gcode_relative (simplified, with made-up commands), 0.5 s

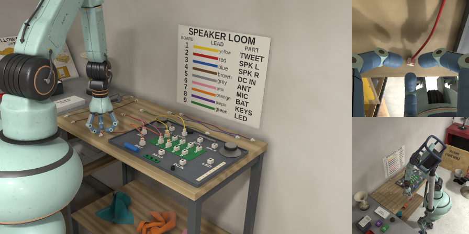R 301 123 19, -2 0 -100, -51 -86 1, 25, tips 0 -21 133, 18 10 133, -18 10 132. Base. Camera -412 -900 603, 69 61 -39, 67 -74 2

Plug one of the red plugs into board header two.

G91 G1 X7.2 Y-0.5 Z4.9 A0.4 B2.8 C-4.2 S24.7
